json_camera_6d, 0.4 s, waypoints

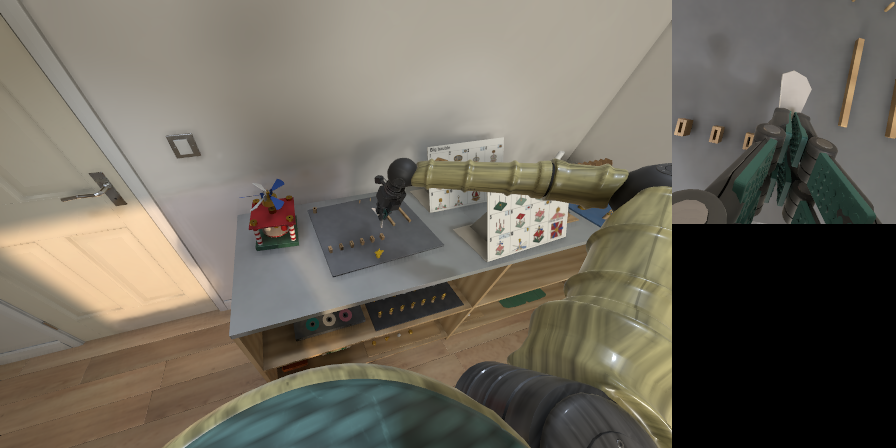R 176 -43 866, -9 47 88, 96 -18 19, 2. Base. Head -21 42. Camera 1489, 0 -74 -68
{"arm": {"position": [0.176, -0.043, 0.866], "rotation": [-0.253, -0.863, 0.437, 0.964, -0.184, 0.194], "gripper": 0.002}, "base": [0.000, 0.000, 0.000], "head": [-0.359, 0.741]}

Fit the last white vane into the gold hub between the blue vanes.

{"arm": {"position": [0.078, -0.094, 0.829], "rotation": [0.133, -0.879, 0.458, 0.989, 0.090, -0.115], "gripper": 0.000}, "base": [0.000, 0.000, 0.000], "head": [-0.359, 0.741]}
